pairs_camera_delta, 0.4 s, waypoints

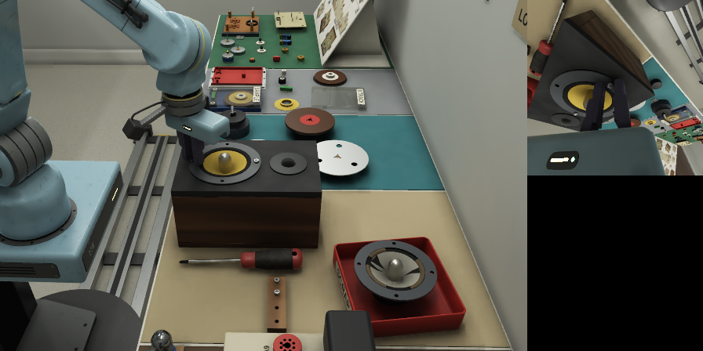R -125 -38 884, 1 80 60, -80 -35 48, 15. Base. Camera 641, -1 -80 -60

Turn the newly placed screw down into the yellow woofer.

position x=-1 y=+3 z=-4 rotation rx=-0.3 ry=-37.2 rz=-27.6 | base forward=+0 left=+0 turn_left=+0.0
